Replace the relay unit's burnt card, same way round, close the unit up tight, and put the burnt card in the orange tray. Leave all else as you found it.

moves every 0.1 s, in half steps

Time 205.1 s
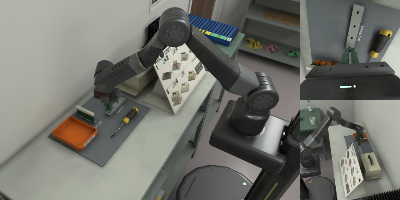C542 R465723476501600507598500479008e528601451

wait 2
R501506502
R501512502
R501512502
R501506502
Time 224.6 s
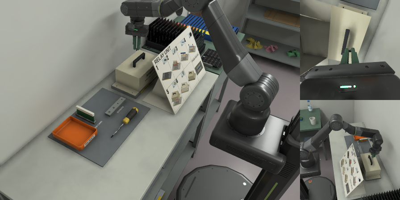C542 R493686550499600494402500521008e552590492

R468502395
R468516397
R468530401
R470542407
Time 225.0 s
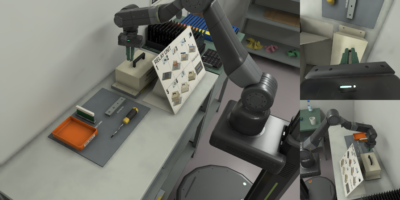C542 R486690529499600494402500521008e549586481

R471554410
R473562414
R474568418
R477570421
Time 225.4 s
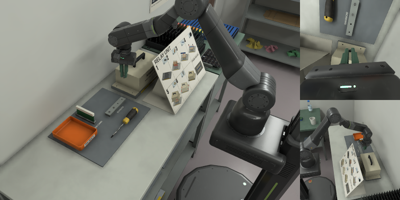C542 R479703510499600493402501521008e542589473

R478570423
R479568427
R480562433
R488550455
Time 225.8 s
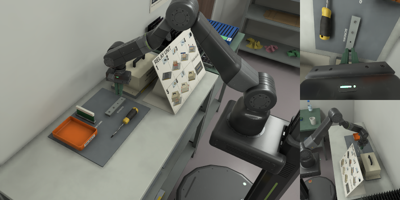C542 R474718494499600493402500520008e534596466

R494536479
R500516494
R502504499
hold
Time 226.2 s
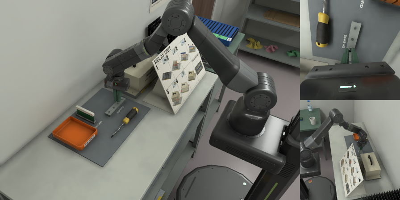C542 R473723491499600493402500520008e532598465

hold
hold
hold
R503498503
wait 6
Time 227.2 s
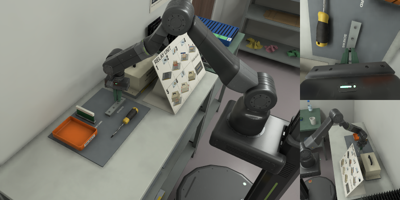C542 R473723492499600493402500520008e532598466

R502506499
R501514502
R501514502
R503508501
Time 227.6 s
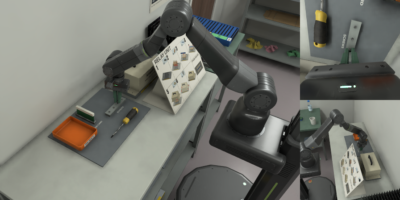C542 R473725492499600493402500520008e531600466

R504504499
R502504499
hold
hold
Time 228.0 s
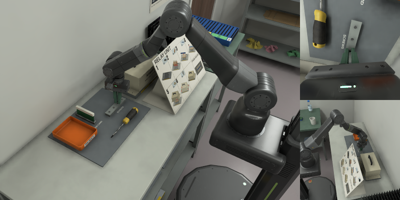C542 R473726492499600493402500520008e530601466

hold
R502504499
R502508499500500500511
R502506499
hold
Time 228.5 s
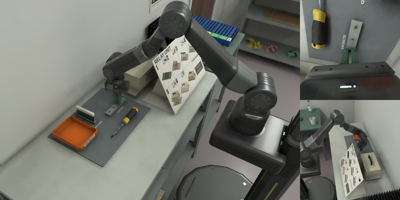C542 R473728492499600493402500520008e530601466

hold
R503498501
hold
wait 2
R503478503
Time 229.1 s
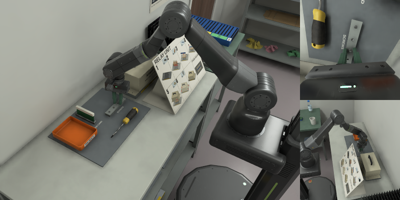C542 R473728492499600493402500520019e530601466

R507454508500502500500
R521438528500510500500
R535432549500516500500
R544430563500518500500
